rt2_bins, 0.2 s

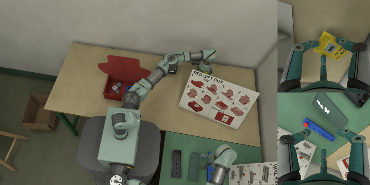R 527 -39 905, 0 0 -100, -4 100 0, 79, tips 0 -48 147, 41 24 147, -41 24 147. L 507 629 813, 0 0 -100, -49 87 0, 57, tips 0 45 146, 20 -12 145, -35 -22 146. Base. Camera 148 -317 2163, -5 48 -88, 99 12 0

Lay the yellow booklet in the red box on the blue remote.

0 128 128 128 128 128 128 112 128 128 128 128 128 128 128 128 128 128 128 128 128 128 128 180 128 128 128 128 128 128 128 128 128 128 128 128
